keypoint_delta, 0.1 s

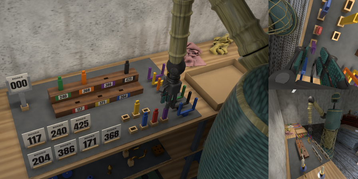R 247 968 1021, 0 100 1, -45 -1 89, 32. Base. Camera 1121, 5 66 75, 100 -8 0

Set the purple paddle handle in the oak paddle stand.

R500510499 B500500500
